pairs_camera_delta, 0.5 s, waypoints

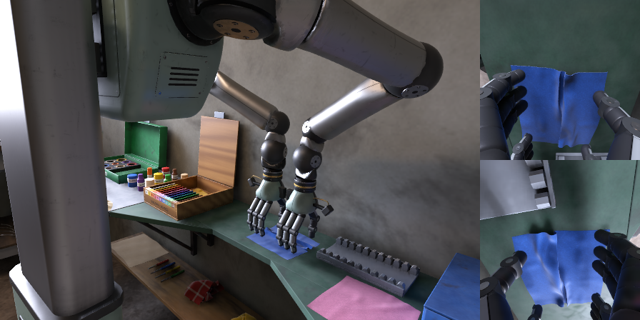R 171 222 870, -4 97 24, -77 12 -63, 89, tips 0 -54 145, 23 52 147, 0 53 147, -23 52 147. L 93 199 956, -3 97 23, 77 -12 62, 88, tips 0 54 145, 23 -53 147, 0 -52 147, -23 -52 147. Base. Camera 454, 2 -97 -24

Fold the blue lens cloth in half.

R: position x=+0 y=+6 z=+1 rotation rx=+0.4 ry=-0.3 rz=-0.8 grip=+1 thumb thumb_x=+0 thumb_y=+0 thumb_z=+0 index index_x=+0 index_y=+0 index_z=+0 middle middle_x=+0 middle_y=+0 middle_z=+0 ring ring_x=+0 ring_y=+0 ring_z=+0 | L: position x=+0 y=+6 z=+2 rotation rx=-0.5 ry=+0.4 rz=+0.3 grip=+1 thumb thumb_x=+0 thumb_y=+0 thumb_z=+0 index index_x=+0 index_y=+0 index_z=+0 middle middle_x=+0 middle_y=+0 middle_z=+0 ring ring_x=+0 ring_y=+0 ring_z=+0 | base forward=+0 left=+0 turn_left=+0.0
